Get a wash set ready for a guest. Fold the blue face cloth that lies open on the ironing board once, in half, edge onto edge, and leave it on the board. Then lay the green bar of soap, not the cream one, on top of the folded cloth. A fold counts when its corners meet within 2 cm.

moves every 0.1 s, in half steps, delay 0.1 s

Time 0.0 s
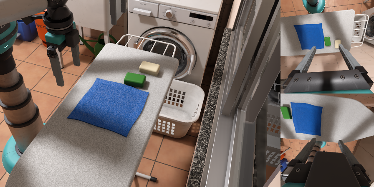C545 R453628399499600500468500405080e392579372 L485627476500600500533500595080e448579531

hold
R498512507500510500500 L494512495500510500500
R497532518502526499496 L484532490498526499496
R494546523502536501500 L478546488498536499500
R493550525502538501496 L478550488498538499496
R496548526502538501500 L478550488498538501500
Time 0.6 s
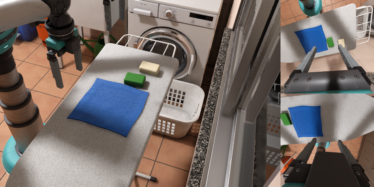C545 R452635402499600501449501414072e392581371 L481634474501600499551501586072e449582533

R495548525502538501496 L478548488498536501496
R493548525502536501500 L479548487498536499500
R493546525502536499497 L478548488498538499497e504516505
R495548525502538499500 L478548488498538499500
R495548525502538501496e507504504 L479548487498536499496
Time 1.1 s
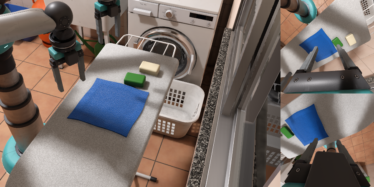C545 R450650410499600503420501440065e395585370 L474649470501600496581501559065e450589535

R495548525502538501500e509510503 L481548487498536499500
R495548525502538499496e509514501 L479548487498538501496
R494550523502538499500e511514503 L478550488498538501500
R496548522502538501497e514514506 L480550489498536499497
R494548523502538501500e514516506 L482550489498536499500
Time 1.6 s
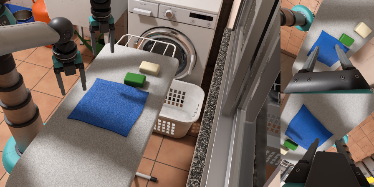C545 R449662416500600505405501469054e397587371 L469662467500600495595502530054e452594535

R494550521502538499500e512516505 L482550489498538499500
R496550520502536499500 L482550489498538499500
R496550520502536499500 L482550489498536499500
R497550518502538501500 L483550491498536499500
R496552516502538501500 L485552492498538499500
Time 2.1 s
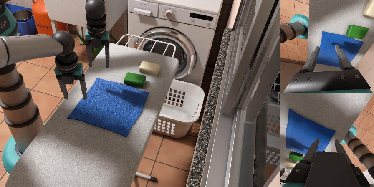C545 R447677423501600507400501508054e402593373 L464677464499600493600501491054e453602533

R496552514502538499500 L488554493498538499500
R497552511502538499500 L492552494498536499500e505524488
R498538507502528499500 L494538495498526501500e503510489
R501516502 Le501506498
L498502501500502500500
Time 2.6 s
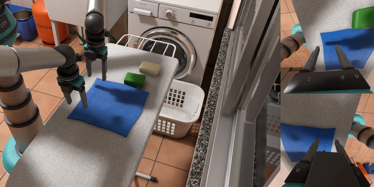C545 R446688425503600508406500535054e404598375 L461688462497600492594500465054e454607530

R500498500500500500500
R500500500
R498516501 L502516501
R492540502 L504540501
R493548504 L504548501
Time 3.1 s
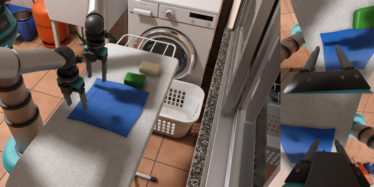C545 R446692425503600508406500535054e405601375 L462692463497600492594500465054e454610530

R496542501 L502542501
R498530501e509514508 L501530502
R498522501e506506506 L500522500
R500512500 L499512498e501504496
R500512500 L499510498500502500500e501500496
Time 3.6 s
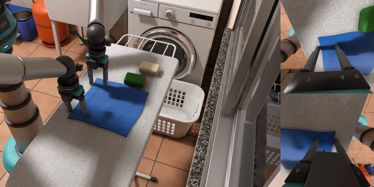C545 R445699426504600508406501535054e407604376 L462699463498600492594499465054e454614529

Le501500496
hold
R500510500501500504490 L499510498499500504490
R504508499 L503508497
R506504498501500504484 L509504495501502502479
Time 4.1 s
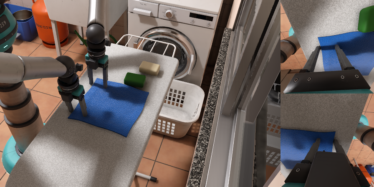C545 R446699425505600507407502536045e407603376 L462699463498600491594499465049e455613529

R506502498 L507502496
R508502498503500503490 L507502496501500504490
R511502495502500501490 L509502495501500502490
R511504495501500502490 L511502495501500502490
R513504494500500500490 L513502494501500502490
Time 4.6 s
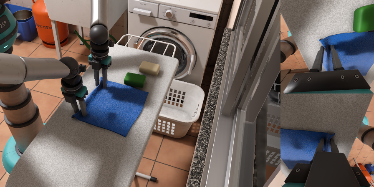C545 R449699425504600508407500536018e407604377 L466699462498600492593499464018e455613527

R513504494501500502492 L513504494501500502492
R511502495500500500494 L509502495500500500494
L506500498
R507494496500500500500 L508494500
R511482495 L510482497
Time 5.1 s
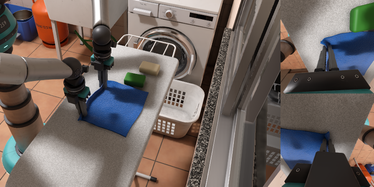C545 R451699424503600508407500535006e408604377 L467698461497600492593500464006e455613526

R515470495500500500490 L513472496
R517464495 L517464493500500500490
R515470495 L515470493
hold
hold
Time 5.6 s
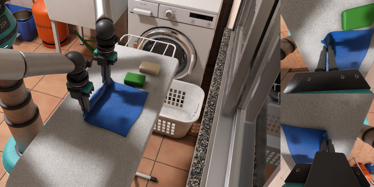C545 R455691422503600508406500535005e407601377 L471691459497600492593500464004e455610525

hold
hold
R504496499 L504496499
R522476491 L522476491
R545456484499500498500 L543456483498500499500
R566458476499500496500 L561458475497500497500e506482471
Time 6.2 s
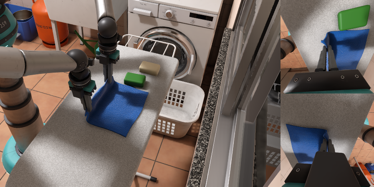C545 R460686420504600508406501535005e408600378 L476686457497600492593499464004e456609523

R577472472498500494500 L573474471498500494500e507492454
R579500472498500494500 L576500468498500494500
R575526471496500495500 L570526470499500496500
R559542476 L558544478499500496500
R545548482 L543550483
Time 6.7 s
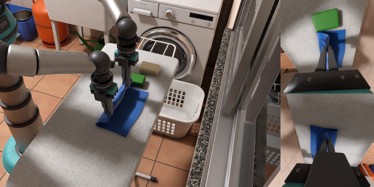C545 R479688413507600506407504535005e415606387 L495688450500600491593496464004e457613509

R530544489 L528546487
R519536492 L519538492
R509522495 L510522497
hold
R500500500499500498500
